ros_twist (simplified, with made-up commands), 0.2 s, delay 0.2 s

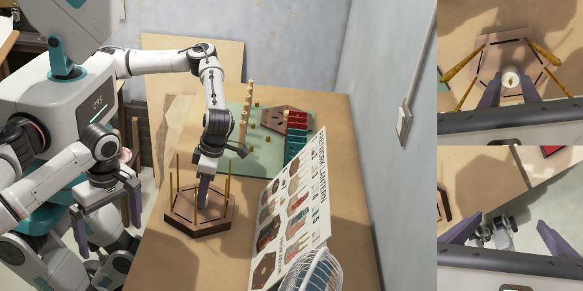R 319 -299 147, 0 0 -100, -50 -87 0, 128. L 442 -2 54, -13 -2 -99, 13 -99 0, 38. Base. Camera 735 -1008 948, -20 80 -56, 96 27 4

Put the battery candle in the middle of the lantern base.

right_twist: {linear: {x: 0.000, y: 0.000, z: 0.000}, angular: {x: 0.00, y: 0.00, z: 0.00}}
right_gripper: {position: 0.128}
left_twist: {linear: {x: 0.000, y: 0.000, z: 0.000}, angular: {x: 0.00, y: 0.00, z: 0.00}}
left_gripper: {position: 0.052}
cmd_vel: {linear: {x: 0.000, y: 0.000}, angular: {z: 0.00}}
